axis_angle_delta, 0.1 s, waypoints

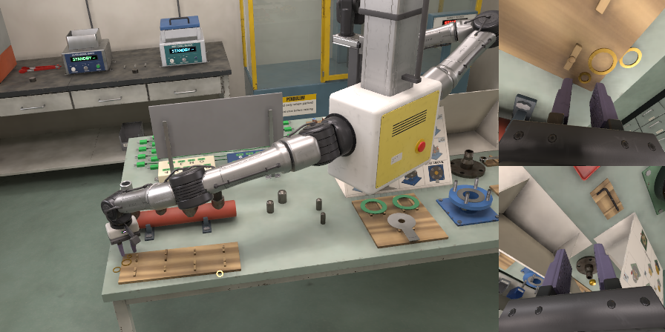R 299 -420 311, 0 0 -100, 52 -85 0, 34. L 442 702 33, 0 -1 -100, 21 98 0, 27. Base. Camera -836 1116 1045, 70 -51 -50, -61 -79 -6

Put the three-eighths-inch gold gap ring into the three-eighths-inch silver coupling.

right position: 0.1 0.0 0.1; rotation: 0.10 -0.13 0.99 0.6
left position: 0.0 0.1 -1.1; rotation: 0.64 -0.28 -0.71 0.2
base: 0.0 0.0 0.0
